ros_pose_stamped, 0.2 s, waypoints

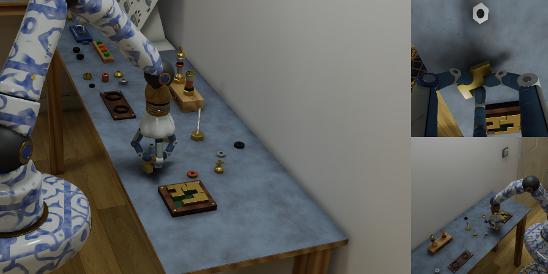R 402 231 27, 1 1 -100, 87 -50 0, 16, tips 0 -20 134, 14 8 132, -11 7 132. Base. Camera 194 -1118 881, 21 85 -49, 98 -19 8
pose: {position: {x: 0.4022, y: 0.2314, z: 0.0266}, orientation: {x: -0.865, y: -0.502, z: -0.004, w: 0.001}}
gripper: {position: 0.0164}
thumb: {thumb_x: 0.0000, thumb_y: -0.0199, thumb_z: 0.1339}
index: {index_x: 0.0136, index_y: 0.0082, index_z: 0.1321}
middle: {middle_x: -0.0105, middle_y: 0.0074, middle_z: 0.1324}
base: {forward: 0.0000, left: 0.0000, turn_left: 0.000}

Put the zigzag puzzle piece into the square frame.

pose: {position: {x: 0.4335, y: 0.1516, z: 0.0579}, orientation: {x: -0.897, y: -0.441, z: -0.003, w: 0.003}}
gripper: {position: 0.0025}
thumb: {thumb_x: 0.0000, thumb_y: -0.0078, thumb_z: 0.1260}
index: {index_x: 0.0015, index_y: 0.0003, index_z: 0.1233}
middle: {middle_x: 0.0002, middle_y: -0.0022, middle_z: 0.1220}
base: {forward: -0.0002, left: 0.0000, turn_left: 0.000}
